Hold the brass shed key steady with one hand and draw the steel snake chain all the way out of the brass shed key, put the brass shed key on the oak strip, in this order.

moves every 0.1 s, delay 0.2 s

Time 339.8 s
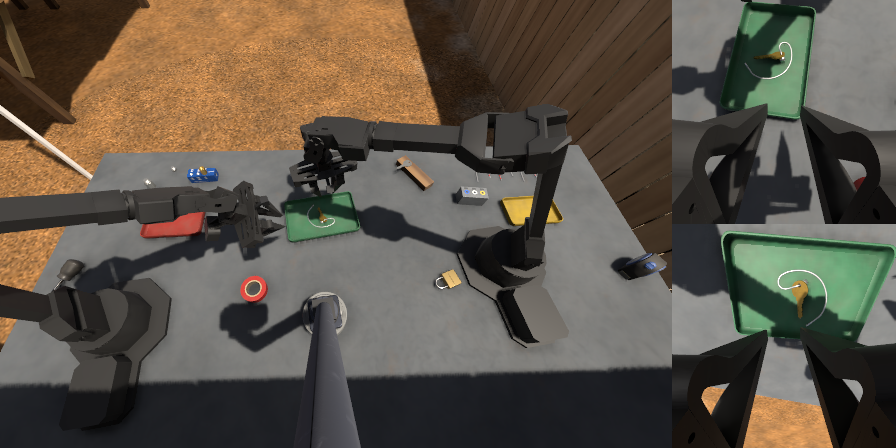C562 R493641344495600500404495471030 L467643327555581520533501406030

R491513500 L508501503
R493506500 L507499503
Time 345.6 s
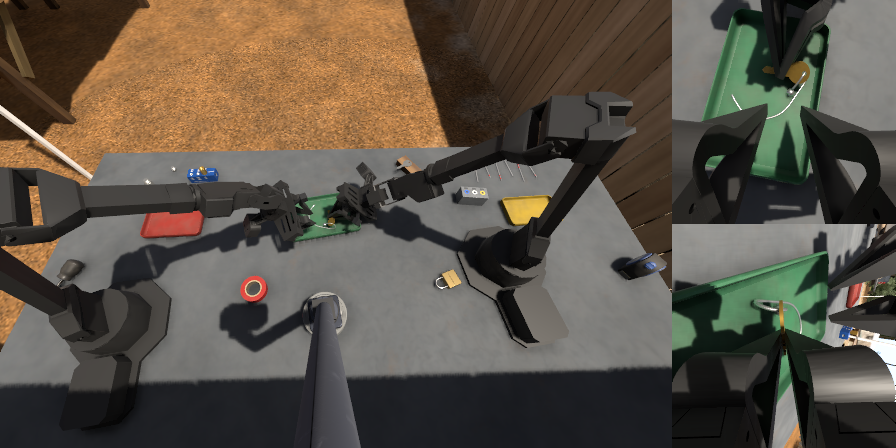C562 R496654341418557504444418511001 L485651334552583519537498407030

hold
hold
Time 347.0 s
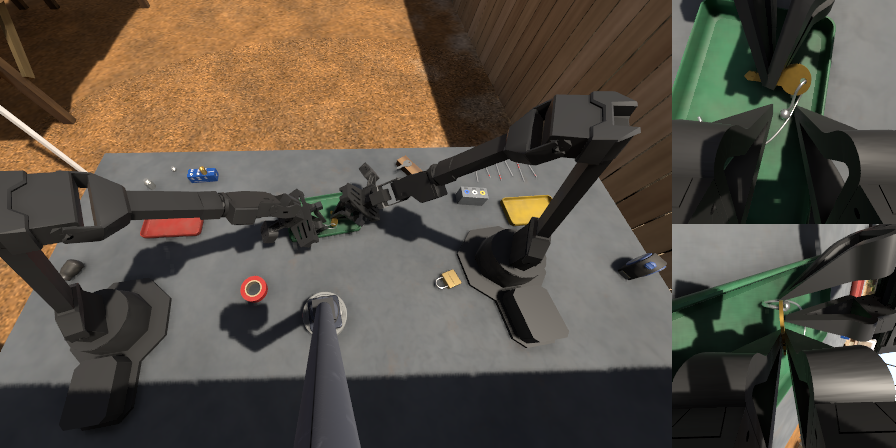C562 R498654341418557504443418511001 L493660334552583519536498407020

hold
L505495502501500499480
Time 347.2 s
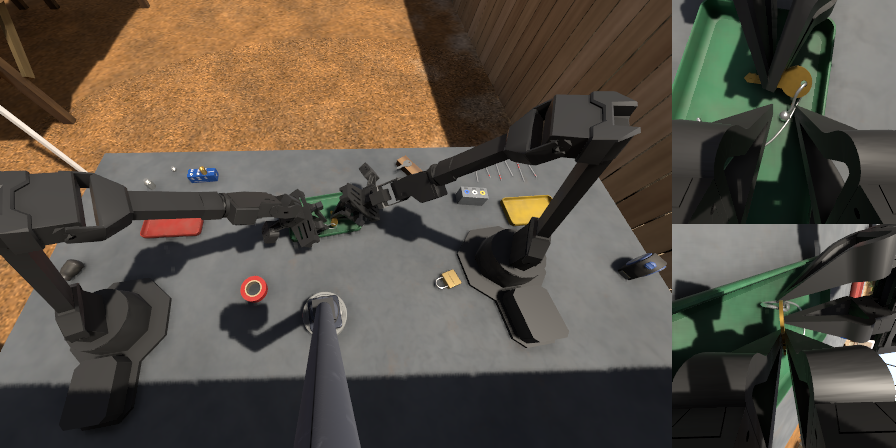C562 R498654341418557504443418511001 L493660334553583519537498407020

hold
hold
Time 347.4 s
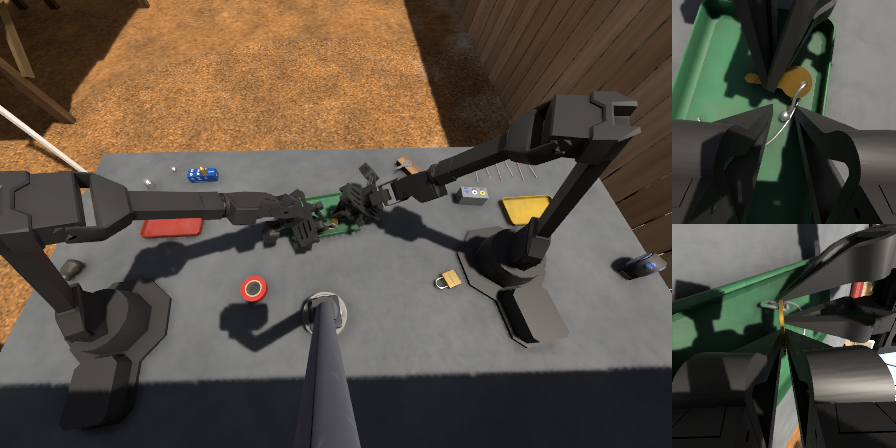C562 R498654341418557504443418511001 L493660334553583519537498407020

hold
hold
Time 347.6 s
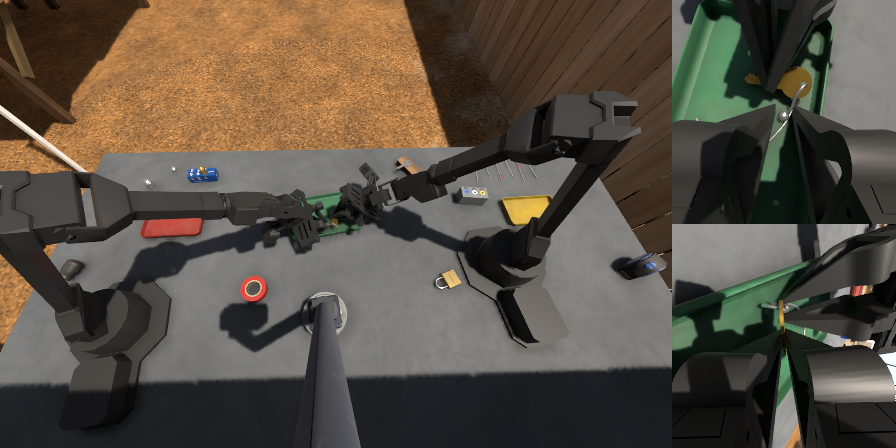C562 R498654341418557504443418511001 L494660334553583519537498407011

hold
hold
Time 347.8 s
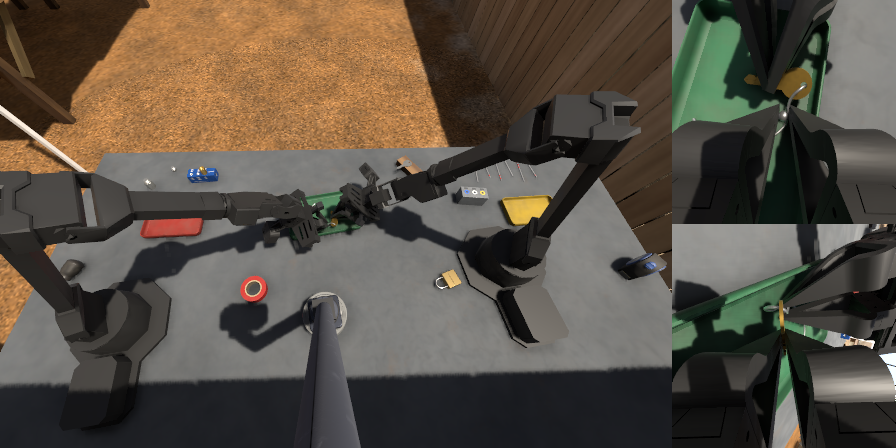C562 R498654341418557504443418511001 L494660334553583520537499407008

hold
L502485502502500497500
L499476503502499496500
L492468502503498495500
L484459502
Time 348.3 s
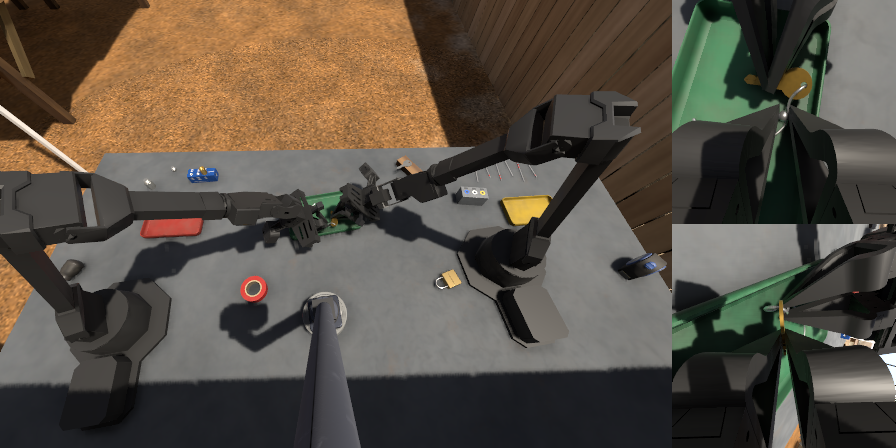C562 R498654341418557504443418511001 L494660334553583520537499407008

L476450502503496494500
L469446501503495494500
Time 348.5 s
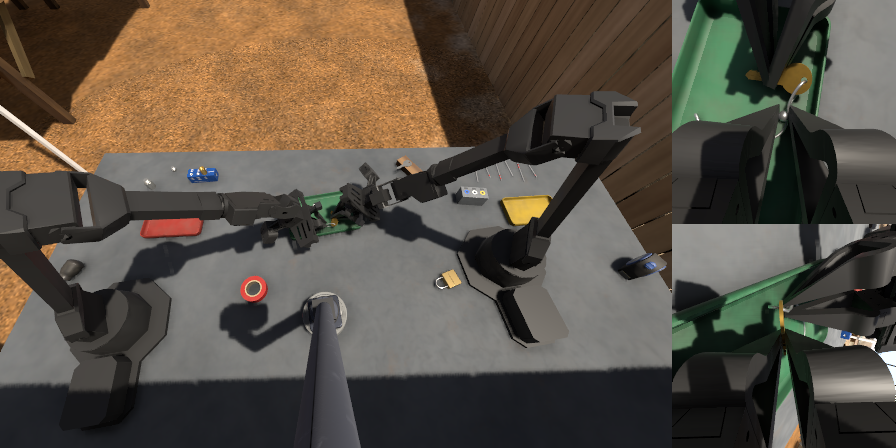C562 R498654341418557504443418511001 L492659334552583520537499407008

L463446499503493494500
L459448498503493494500
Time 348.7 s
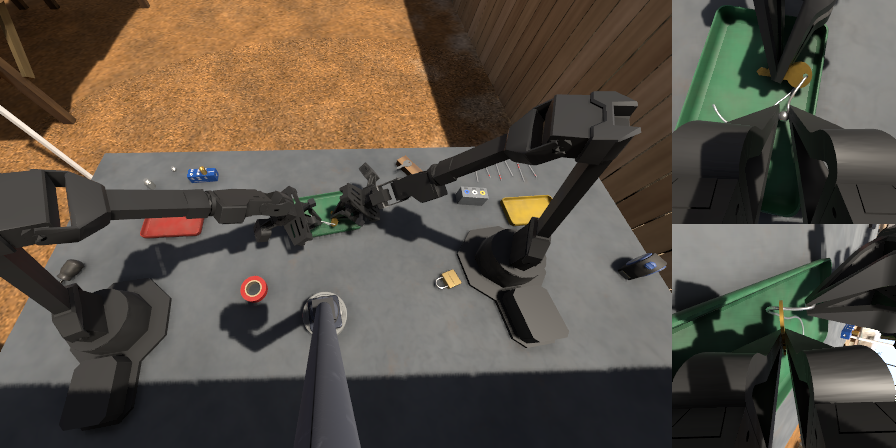C562 R498654341418557504443418511001 L488654334553582521539499408008

L455449499503492494500
L453450500504492494500
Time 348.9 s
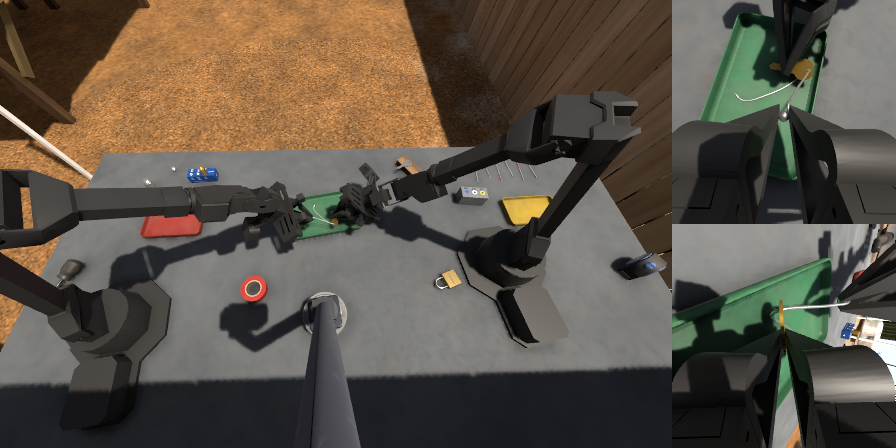C562 R498654341418557504443418511001 L482649333554581523542498409008

L452450500504491494500
L453452499504491493500
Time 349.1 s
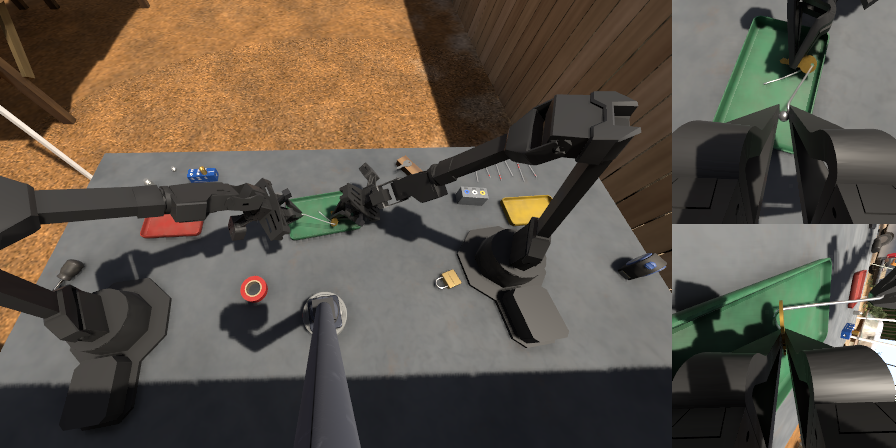C562 R498654341418557504443418511001 L476643333554580526546498411008

L458456499504492493500
L464462499504493494500
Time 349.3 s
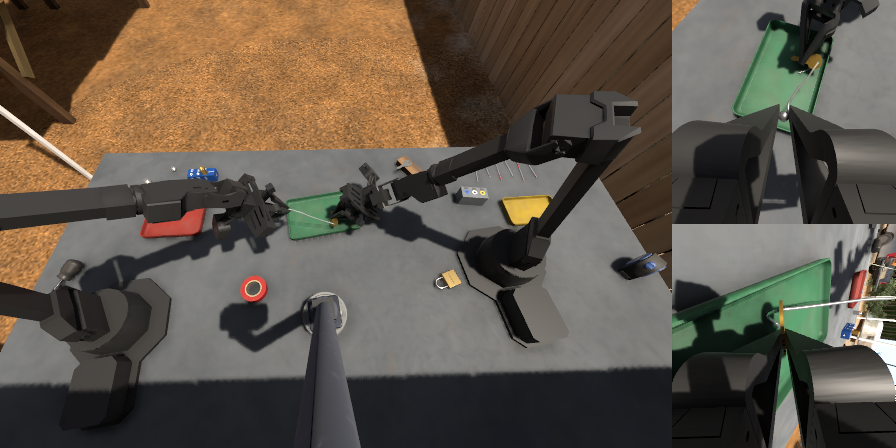C562 R498654341418557504443418511001 L468637333554579529550498413008

L474468500504494495500
L482475500
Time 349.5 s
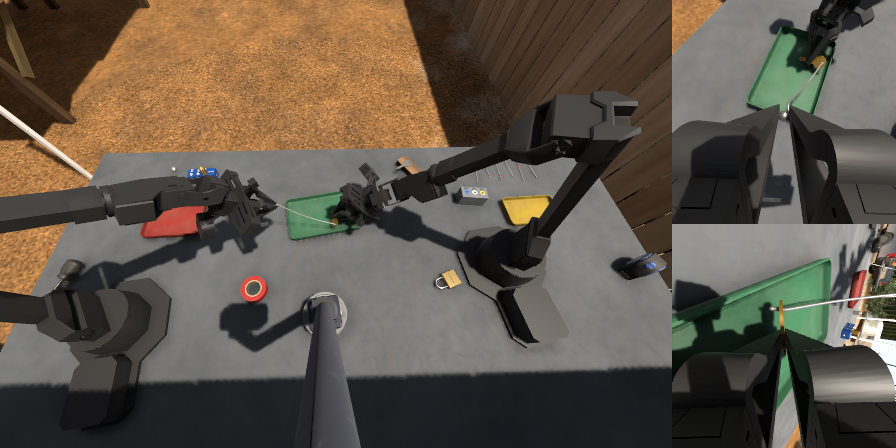C562 R498654341418557504443418511001 L462632333555577533553498415008

L489481500503497497500
hold
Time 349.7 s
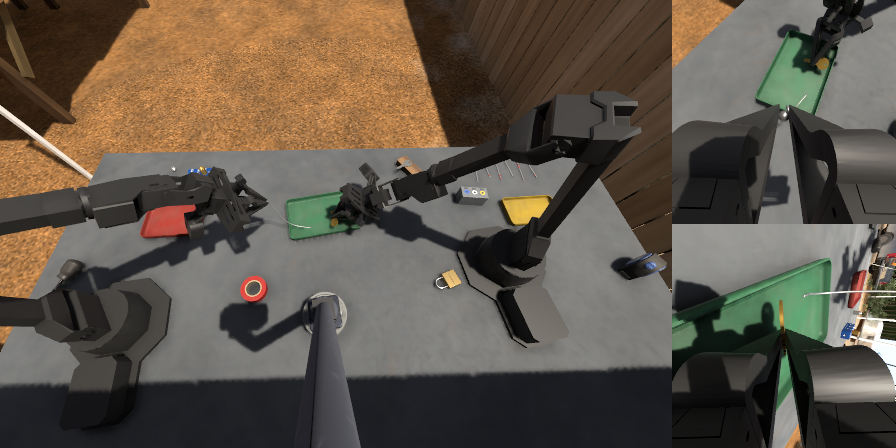C562 R498654341418557504443418511001 L458629333555575535556498417008

L496488500502499497500
hold
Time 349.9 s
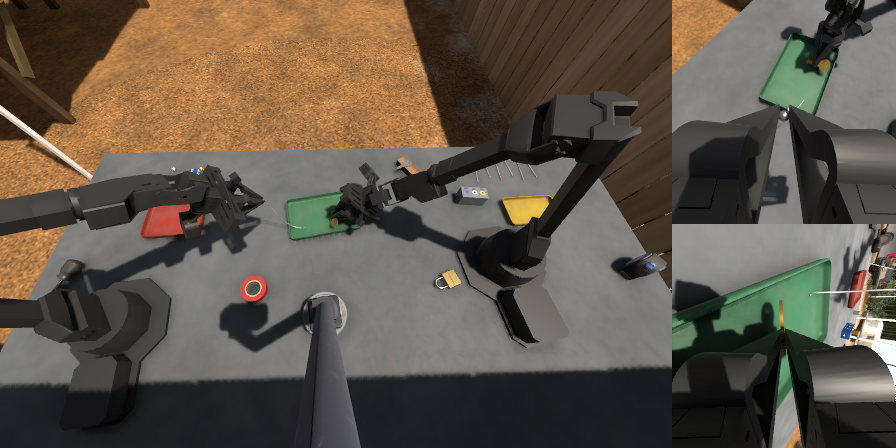C562 R498654341418557504443418511001 L457627333555575537557498418008

hold
hold
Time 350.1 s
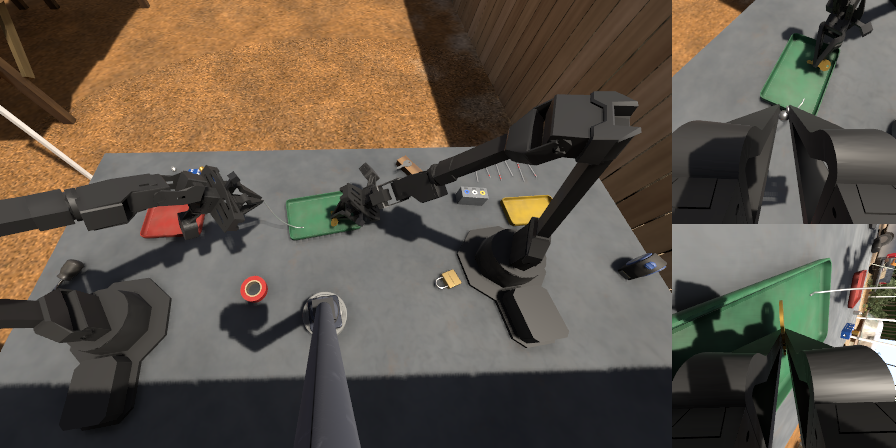C562 R498654341418557504443418511001 L456627333555575537557498418008

hold
hold
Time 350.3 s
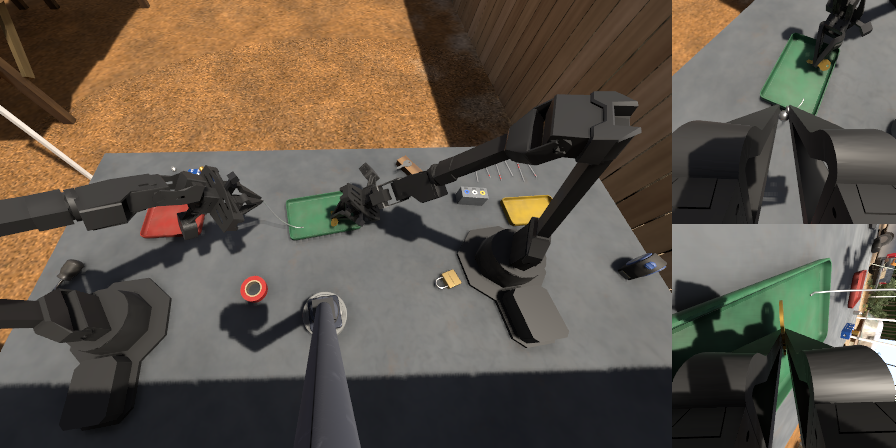C562 R498654341418557504443418511001 L456627333555575537557498418008

hold
hold
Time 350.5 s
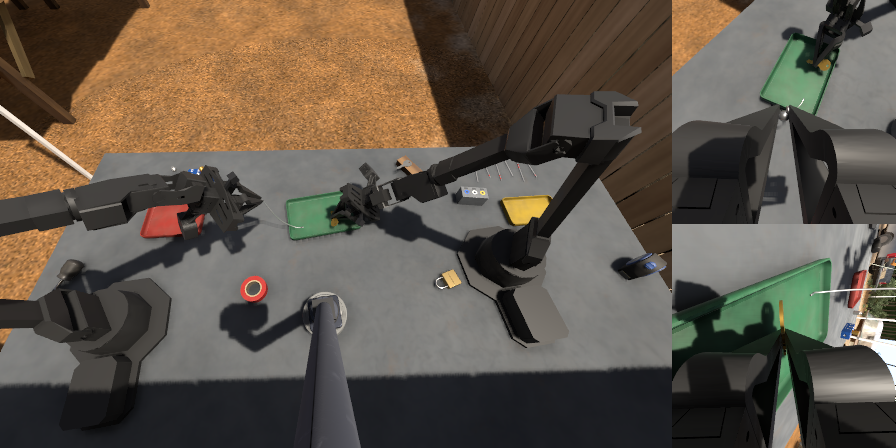C562 R498654341418557504443418511001 L456627333555575537557498418008

hold
hold
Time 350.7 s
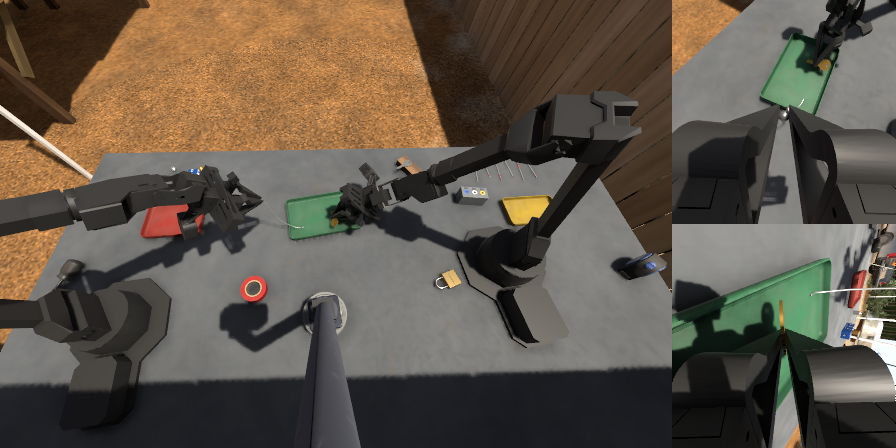C562 R498654341418557504443418511001 L456627333555575537557498418008

hold
hold
